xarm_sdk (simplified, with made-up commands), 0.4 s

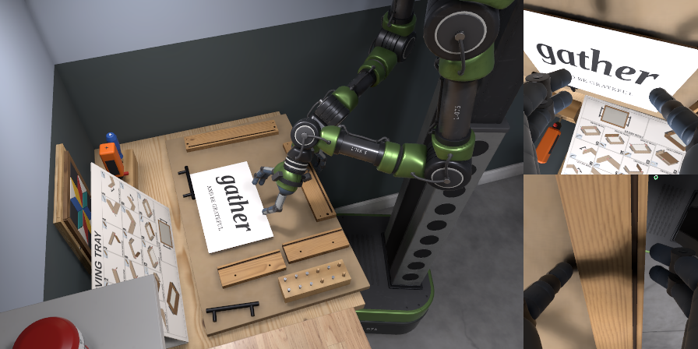R 323 38 885, 0 0 -100, -94 -34 0, 73, tips 0 -46 145, 12 44 147, -12 45 147. L 444 205 962, 58 -7 -81, -26 93 -27, 73, tips 0 46 145, 12 -44 146, -12 -45 147. Base. Camera 384 947 1951, 5 -64 -77, -100 -5 -3
right.set_servo_cartesian([322.9, 37.7, 885.0, -179.8, -0.1, -70.4])
right.set_gripper_position(491)
right.move_thumb(0.0, -45.6, 145.5)
right.move_index(11.5, 44.1, 146.7)
right.move_middle(-11.5, 44.7, 146.7)
left.set_servo_cartesian([444.5, 204.8, 962.4, -161.8, 31.3, -154.9])
left.set_gripper_position(493)
left.move_thumb(0.0, 46.0, 145.4)
left.move_index(11.5, -44.1, 146.4)
left.move_middle(-11.5, -44.5, 146.7)
base.move(0.0, 0.0, 0.0)

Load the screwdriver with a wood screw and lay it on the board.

right.set_servo_cartesian([317.4, 39.5, 922.4, -178.0, 0.2, -73.2])
right.set_gripper_position(439)
right.move_thumb(0.0, -38.9, 145.0)
right.move_index(11.5, 38.8, 146.2)
right.move_middle(-11.5, 39.1, 146.2)
left.set_servo_cartesian([444.4, 204.8, 962.5, -161.7, 31.3, -154.9])
left.move_thumb(0.0, 45.9, 145.5)
left.move_index(11.5, -44.6, 146.9)
left.move_middle(-11.5, -44.3, 146.7)
